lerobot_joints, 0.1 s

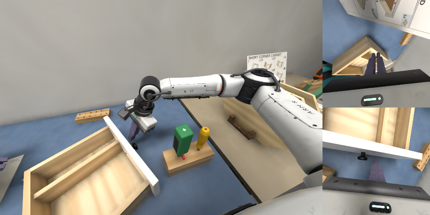R joints 91 27 -92 102 -91 66 137, 460 12 68, 11 36 -93, 87 42 26, 0. L joints 83 93 -78 100 -49 75 -90, 413 366 156, 23 -66 -72, 96 4 27, 6. Torso joints 290. Base. Camera 151 -26 469, 73 -23 -64, -30 -95 0
{"right_j1.pos": 90.6, "right_j2.pos": 27.2, "right_j3.pos": -91.9, "right_j4.pos": 102.2, "right_j5.pos": -90.6, "right_j6.pos": 66.2, "right_j7.pos": 137.4, "right_grip.pos": 0, "left_j1.pos": 82.5, "left_j2.pos": 93.0, "left_j3.pos": -77.8, "left_j4.pos": 99.9, "left_j5.pos": -48.7, "left_j6.pos": 75.5, "left_j7.pos": -90.4, "left_grip.pos": 5, "t1.pos": 290.0, "forward.pos": 0.0, "left.pos": 0.0, "turn_left.pos": 0.0}

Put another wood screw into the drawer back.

{"right_j1.pos": 90.7, "right_j2.pos": 27.2, "right_j3.pos": -92.0, "right_j4.pos": 102.3, "right_j5.pos": -90.7, "right_j6.pos": 66.3, "right_j7.pos": 137.5, "right_grip.pos": 0, "left_j1.pos": 80.9, "left_j2.pos": 96.4, "left_j3.pos": -78.4, "left_j4.pos": 99.1, "left_j5.pos": -44.5, "left_j6.pos": 79.7, "left_j7.pos": -87.7, "left_grip.pos": 0, "t1.pos": 290.0, "forward.pos": 0.1, "left.pos": 0.0, "turn_left.pos": 0.0}
